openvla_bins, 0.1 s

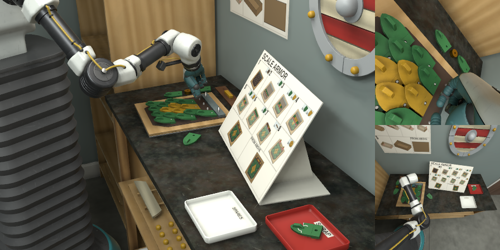R 38 -91 1742, 36 90 26, -18 -21 96, 3, tips 18 34 107, 18 60 108, 7 44 74, -10 40 66, -21 39 60. Base. Camera 748, -4 -90 -44

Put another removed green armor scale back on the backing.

128 121 142 135 131 126 8 128 128 128 128 128 128 128 128 128 128 128 128 128 128 128 128 128 128
